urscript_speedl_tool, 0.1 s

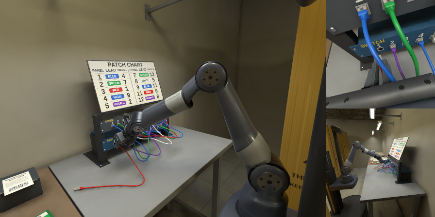R -233 354 758, -57 67 47, 64 0 77, 10. Base. Camera 1298, -1 22 97, 100 3 0

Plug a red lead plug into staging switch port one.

speedl(in_tool([-0.001, 0.009, 0.007, 0.00, 0.00, 0.00]), a=5)
rq_move(254)
set_base([0.000, 0.000, 0.00])
